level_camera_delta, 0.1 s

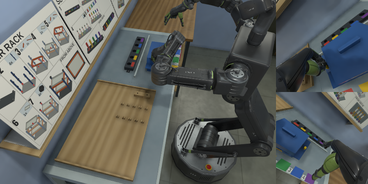R 249 737 1273, 0 100 -1, -98 0 22, 96, tips 15 -12 123, 24 106 124, 7 106 125, -10 41 66, -22 39 60. L 125 841 995, 2 100 1, 98 -2 -21, 0, tips 15 -42 124, 24 -50 125, 5 -50 124, -10 -41 60, -21 -41 54. Base. Camera 1778, 0 75 66, 100 0 0

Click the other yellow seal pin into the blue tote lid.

R500500500500500500500t500500499i500499500m500499500r500500499l500500500 L500511500t500498499i500501500m500500500r500500500l500500500 B500500500
